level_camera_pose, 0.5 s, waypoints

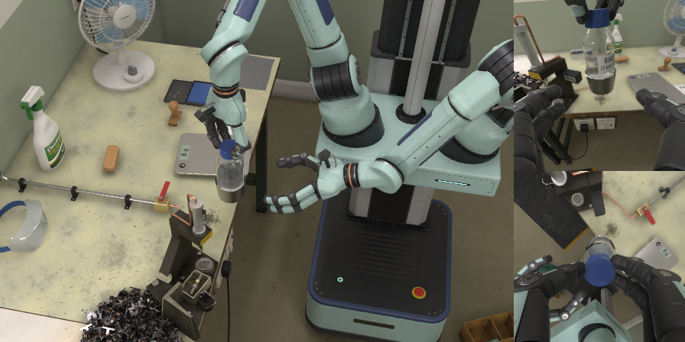R -79 1173 1173, -1 100 1, -59 -1 81, 35, tips 0 -31 176, 15 25 177, -15 28 177. L 45 1280 1147, -92 34 19, 20 0 98, 112, tips 0 68 176, 15 -67 179, -15 -67 179. Camera 1476, -1 73 68, 100 1 0
R480793543499600501441499581035t500500500i500500500m500500500 L511820537408534519520500598112t500500500i500500500m500500500

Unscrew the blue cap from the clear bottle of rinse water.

R480793543500600500441499581021t500533486i500474490m500472489
